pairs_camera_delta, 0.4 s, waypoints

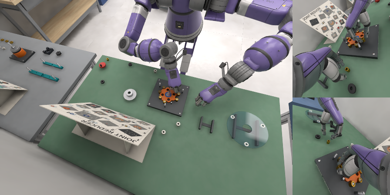R 168 -56 761, 15 42 90, 16 89 -44, 6, tips 15 36 124, 24 59 125, 6 56 125, -10 43 56. L 297 20 701, 8 48 87, 91 -39 13, 24, tips 15 -27 125, 24 -67 126, 6 -66 126, -10 -40 66. Base. Camera 696, -8 -48 -88

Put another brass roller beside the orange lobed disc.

R: position x=+0 y=+1 z=+2 rotation rx=-1.3 ry=-4.5 rz=+2.0 grip=+4 thumb thumb_x=+0 thumb_y=-3 thumb_z=+0 index index_x=-1 index_y=+3 index_z=+0 middle middle_x=+0 middle_y=+3 middle_z=+0 ring ring_x=+0 ring_y=-1 ring_z=+0 | L: position x=-8 y=+11 z=+29 grip=-12 thumb thumb_x=+0 thumb_y=-6 thumb_z=+0 index index_x=+0 index_y=+6 index_z=+0 middle middle_x=+0 middle_y=+6 middle_z=+0 ring ring_x=+0 ring_y=+0 ring_z=+0 | base forward=+1 left=+0 turn_left=+0.0
